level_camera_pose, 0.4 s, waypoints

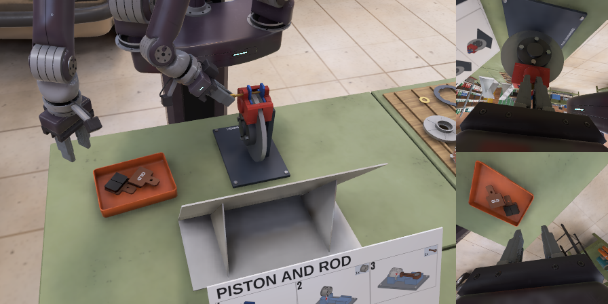R -325 599 586, -9 100 3, -46 -2 -89, 38. L 8 590 763, 68 71 19, -26 0 97, 10. Base. Camera 1619, 1 72 70, 100 -2 0
R419650396491600503454498411038 L502648441568571519474500597010 B500500500

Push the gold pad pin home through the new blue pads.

R419649397490599503454498411038 L508648443569570519474500597000
